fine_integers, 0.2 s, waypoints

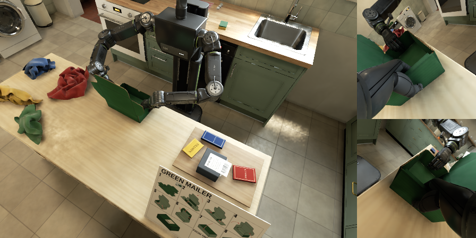R 481 -228 848, 0 0 -100, 4 100 0, 5, tips 13 41 102, 18 58 105, 4 59 104, -11 58 101, -23 60 92. L 490 24 849, 0 0 -100, 4 100 0, 5, tips 14 -34 102, 18 -51 105, 4 -51 104, -10 -53 101, -23 -53 91. Base. Camera 1068 487 1769, -54 -24 -81, -47 88 5
48076,-22754,84819,-607,-31368,26,506,1281,4050,10247,1767,5779,10453,369,5852,10421,-1077,5802,10145,-2278,5966,9174,49004,2430,84923,-586,-31397,-55,481,1357,-3375,10246,1791,-5088,10452,382,-5145,10426,-1026,-5256,10097,-2294,-5252,9123,0,0,0

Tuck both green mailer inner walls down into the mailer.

48071,-22405,84457,-594,-31368,-2,57,1327,4703,9998,1767,5528,10449,369,5901,10370,-1029,5661,10152,-2286,5998,9175,49109,2270,84524,-590,-31396,-39,0,1449,-4228,9938,1702,-4785,10352,386,-4897,10315,-1026,-5262,10198,-2306,-5301,9124,-2,-6,1
